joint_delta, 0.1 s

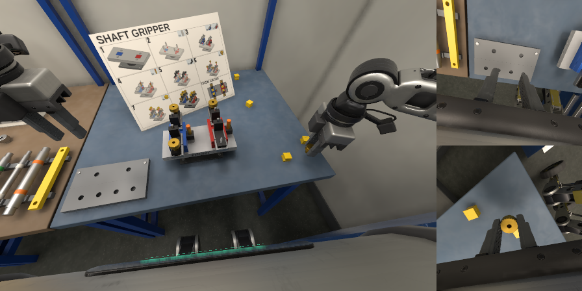R joints 73 78 -81 127 83 -86 -22, 332 -303 64, 0 0 -100, -95 31 0, 26. L joints 101 72 -85 124 -78 101 -126, 344 284 187, 0 0 -100, 2 -100 0, 36. Torso joints 380. Base. Head -6 54. Camera 112 -7 423, 58 -6 -81, -10 -100 0

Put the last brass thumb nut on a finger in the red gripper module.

R550440494518527461342474 L500500500500500500500500 B500500500 E500499
